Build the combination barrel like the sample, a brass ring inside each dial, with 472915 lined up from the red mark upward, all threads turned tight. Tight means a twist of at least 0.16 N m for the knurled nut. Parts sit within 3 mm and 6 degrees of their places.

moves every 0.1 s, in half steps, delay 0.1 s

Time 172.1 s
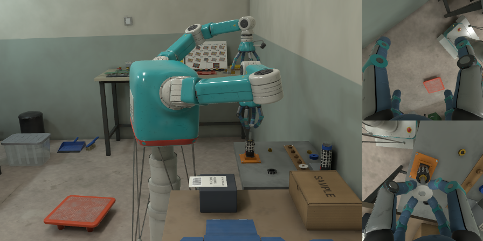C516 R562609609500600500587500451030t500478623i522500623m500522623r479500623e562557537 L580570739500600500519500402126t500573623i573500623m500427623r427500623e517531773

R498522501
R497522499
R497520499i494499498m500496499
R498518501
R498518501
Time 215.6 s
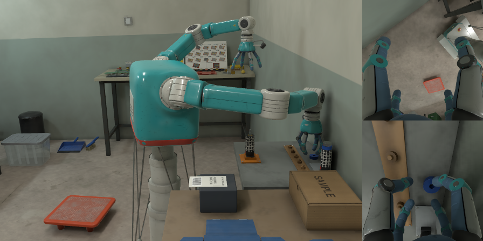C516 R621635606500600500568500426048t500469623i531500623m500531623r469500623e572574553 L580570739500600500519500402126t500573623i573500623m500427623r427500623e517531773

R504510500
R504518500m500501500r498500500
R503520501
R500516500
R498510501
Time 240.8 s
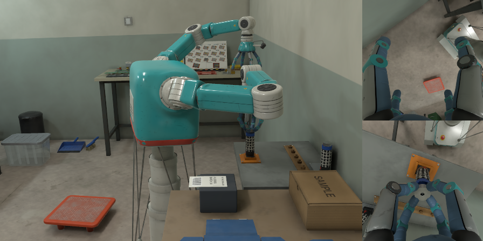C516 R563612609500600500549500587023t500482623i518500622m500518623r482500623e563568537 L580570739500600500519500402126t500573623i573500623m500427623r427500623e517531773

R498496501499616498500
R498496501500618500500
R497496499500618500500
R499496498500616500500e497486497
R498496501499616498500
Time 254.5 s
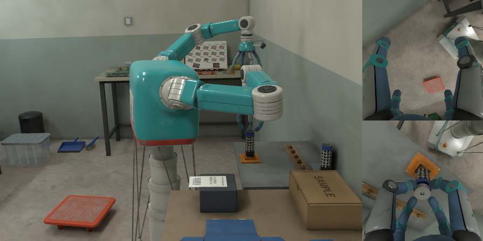C516 R563612609500600500521500598033t500477623i523500623m500524623r476500623e563569538 L580570739500600500519500402126t500573623i573500623m500427623r427500623e517531773

R499498498500496500500
hold
hold
R498496501500504500500t500503501i497500501m500495500r504500500
R498496501499508498500t500504501i496500501m500494500r505500500
R499498498499514498500t500505500i496500500m500494500r505500500
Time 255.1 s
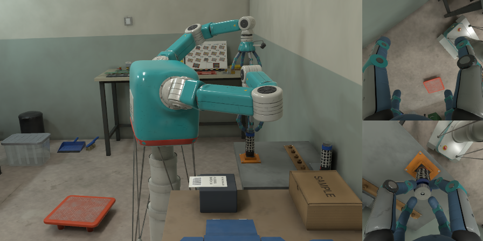C516 R563612609500600500510500599033t500477623i523500623m500523623r477500623e563570537 L580570739500600500519500402126t500573623i573500623m500427623r427500623e517531773

R499498498500522500500t500502499m500497499r502500499
R497498499500542500500t500505498i493500497m500493497r506500498
R498498501500566500500t500507496i488500494m500488494r510500495e499488498
R498498501500590500500t500507497i490500496
R500496500500606500500m500490495
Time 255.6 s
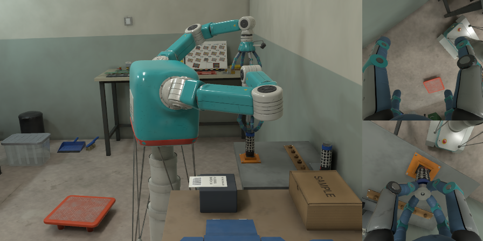C516 R563612609500600500535500594024t500481623i519500623m500518623r482500623e563568537 L580570739500600500519500402126t500573623i573500623m500427623r427500623e517531773

R499496498499614498500
R497496499499618498500
R498496501500618500500r508500497
R498496501500616500500
R498496501499616498500e500488500
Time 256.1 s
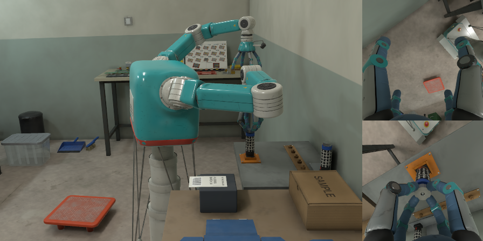C516 R563612609500600500599500511023t500482623i518500623m500518623r482500622e563567537 L580570739500600500519500402126t500573623i573500623m500427623r427500623e517531773

R497496499499616498500
R499496498499616498500
R499498498500618500500
R498496501501618497500
R498496501499616498500e499486498
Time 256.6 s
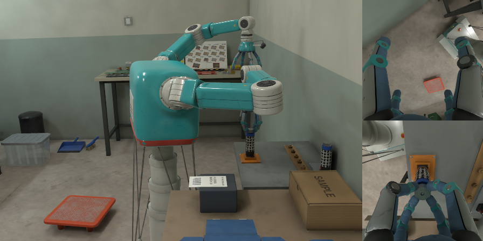C516 R563612609500600500558500419023t500482623i518500623m500518623r482500622e562565537 L580570739500600500519500402126t500573623i573500623m500427623r427500623e517531773

R500496500500616500500
R500496500500616500500
R497496499499616498500
R497496499499618498500
R498496501499618498500
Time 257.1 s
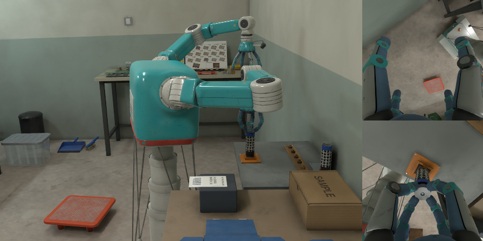C516 R563612609500600500467500406023t500482623i518500623m500518623r482500622e562563537 L580570739500600500519500402126t500573623i573500623m500427623r427500623e517531773

R498496501500616500500
R500498500500616500500e498486501
R499496498499616498500
R497496499499618498500
R497498499500618500500
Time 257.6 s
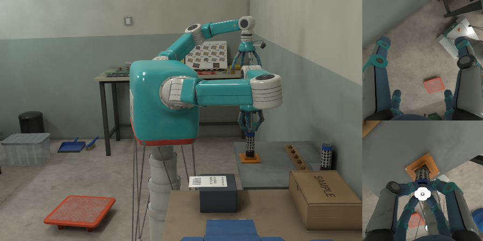C516 R563612609500600500400500494023t500482623i518500623m500518623r482500622e562560537 L580570739501600500519500402126t500573623i573500623m500427623r427500623e517531773

R498496501500616500500
R498496501500616500500
R497498499500616500500t500505498r509501496
R499496498500608500500e497490497
R499496498500570500500
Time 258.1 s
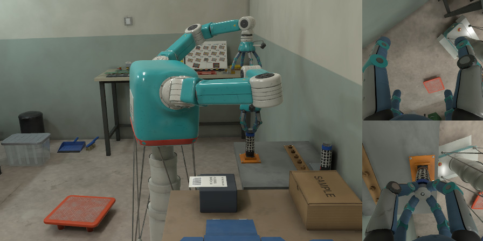C516 R563612609500600500447500585023t500482623i518500623m500518623r482500622e562559536 L580570739500600500519500402126t500573623i573500623m500427623r427500623e517531773

hold
hold
hold
R498496501500496500500t500504498i493501497m499493497r507501497
R498496501500492500500t500501499i498500499m500497499r502500499
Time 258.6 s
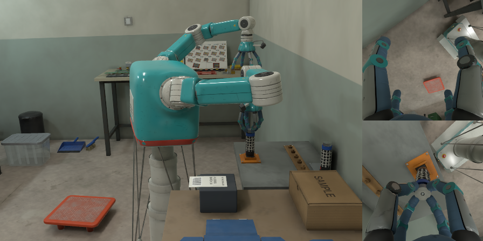C516 R563612609500600500475500597023t500482623i518500623m500518623r482500622e561558536 L580570739500600500519500402126t500573623i573500623m500427623r427500623e517531773

R498496501500484500500t500499500i501500500m500501500r499500500
R497498499500470500500t500498500i502500500m500502500r498500500
R497498499500440500500t500497500i503500500m500503500r497500500
R498498501500410500500t500497500r497500500
R498496501500396500500m500502500
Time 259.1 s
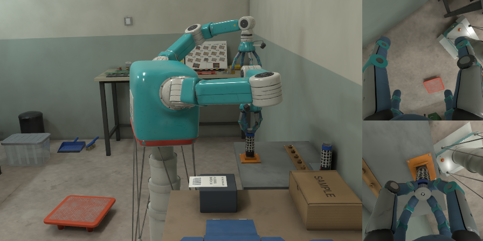C516 R563612609500600500458500591027t500480623i520500623m500520623r480500623e561559536 L580570739501600500519500402126t500573623i573500623m500427623r427500623e517531773

R499496498500394500500i502500500m500502500e499500498
R499498498500392500500t500499500r498500500
R498498501500392500500
R498498501500392500500m500501500
R498498501500392500500
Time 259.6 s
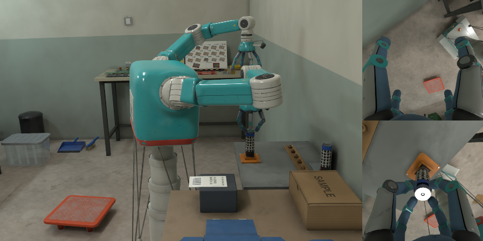C516 R563612609500600500400500509033t500477623i523500623m500523623r477500623e562560537 L580570739501600500519500402126t500573623i573500623m500427623r427500623e517531773

R497498499500392500500
R497496499500394500500
R500496500500394500500e499502498
R498498501501392502500
R498498501501392502500
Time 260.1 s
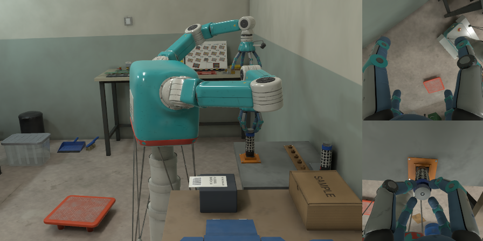C516 R563612609500600500437500422033t500477623i523500623m500523623r476500623e562562537 L580570739500600500519500402126t500573623i573500623m500427623r427500623e517531773

R497498499500392500500
R499496498500392500500
R497498499500400500500
R498498501500438500500
R498498501500476500500
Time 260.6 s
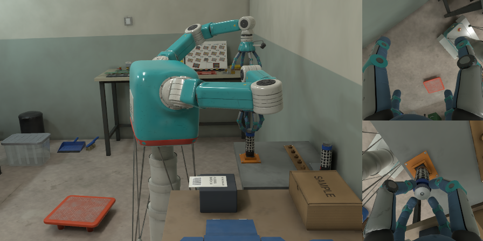C516 R563612609500600500521500402033t500477623i524500623m500524623r476500623e562564537 L580570739500600500519500402126t500573623i573500623m500427623r427500623e517531773

hold
hold
R498496501500504500500t500503500i496500500m500496500r503500500
R498496501500508500500t500504500i495500500m500495500r504500500
R498498501500514500500t500504500m500495500e499492498
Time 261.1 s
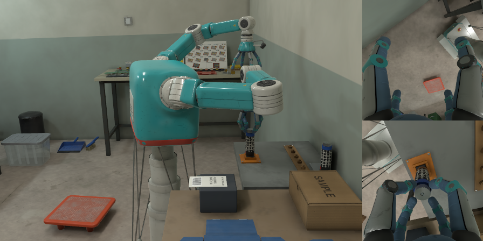C516 R563612609500600500538500408032t500477623i523500623m500523623r477500623e563565537 L580570739500600500519500402126t500573623i573500623m500427623r427500623e517531773

R497498499500522500500t500504500i496500500m500496500r504500500
R497496499502542499500t500500501i499500499m500499499r500500501
R497498499500564500500t500503498i494500497m500493497r505500498
R497498499500584500500t500507496i488500494m500487494r511500495
R498498501500596500500t500510495i486500494m500485493r514500493
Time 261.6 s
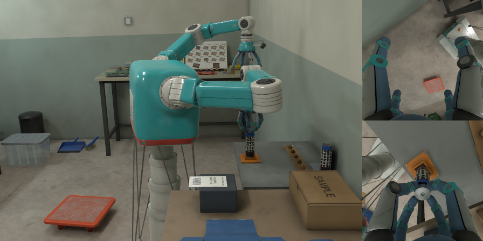C516 R563612609500600500507500400025t500481623i519500623m500519623r480500623e562563537 L580570739500600500519500402126t500573623i573500623m500427623r427500623e517531773

R498496501499602498500t500509496
R500496500499604498500t500508496
R498496501500604500500e497488499 Le500502500
R497496499500604500500
R497496499499602498500
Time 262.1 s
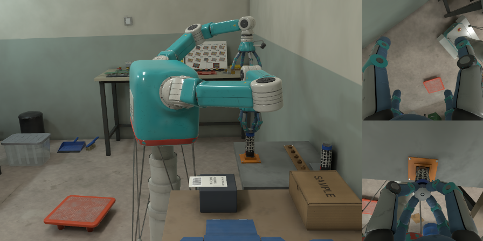C516 R563612609500600500432500427022t500482622i517500622m500518623r482500622e562562537 L580570739500600500519500402126t500573623i573500623m500427623r427500623e517531773

R498496501499600498500
R498496501500586500500
R498496501500570500500
R498496501500562500500
R498496501499560498500
